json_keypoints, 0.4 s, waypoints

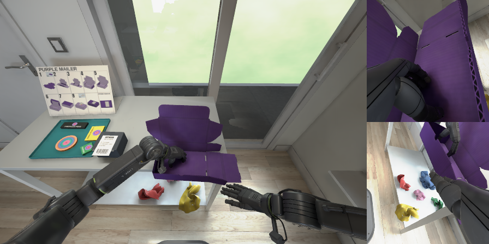R 258 -209 842, -14 3 -99, 75 66 -9, 23, tips 47 87 62, 22 120 82, 3 126 89, -15 121 82, -33 103 72. L 457 28 815, 0 1 -100, -48 88 1, 47, tips 13 -9 104, 17 -69 105, 3 -69 105, -11 -71 102, -23 -72 92. Base. Head 0 45. Camera 132 -1 1416, 71 0 -71, 0 -100 0
{"right": {"points": [275.1, -212.6, 960.4, 241.7, -222.9, 843.5, 274.0, -194.3, 839.8], "thumb": [46.7, 87.4, 62.1], "index": [22.3, 120.5, 81.6], "middle": [3.4, 126.1, 89.3], "ring": [-14.8, 121.4, 81.9], "little": [-33.1, 103.5, 71.6]}, "left": {"points": [457.7, 26.5, 935.1, 441.4, 57.2, 815.5, 473.6, -1.5, 814.8], "thumb": [12.7, -9.1, 104.4], "index": [17.4, -68.8, 105.1], "middle": [3.3, -68.5, 105.0], "ring": [-10.8, -70.7, 102.3], "little": [-23.0, -72.1, 91.7]}, "base": [0.0, 0.0, 0.000], "head": [-0.001, 0.785]}

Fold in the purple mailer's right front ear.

{"right": {"points": [319.3, -211.8, 953.0, 288.6, -228.2, 836.1, 319.2, -197.6, 831.8], "thumb": [46.9, 88.0, 62.4], "index": [22.3, 120.6, 81.4], "middle": [3.4, 128.7, 85.7], "ring": [-15.0, 120.9, 82.2]}, "left": {"points": [457.9, 26.1, 925.4, 440.2, 58.4, 806.3, 472.9, -1.0, 804.6], "thumb": [12.5, -8.5, 104.1], "index": [16.9, -69.1, 105.3], "middle": [3.2, -70.0, 105.9], "ring": [-10.8, -71.3, 102.3], "little": [-23.0, -72.3, 91.9]}, "head": [-0.001, 0.784]}
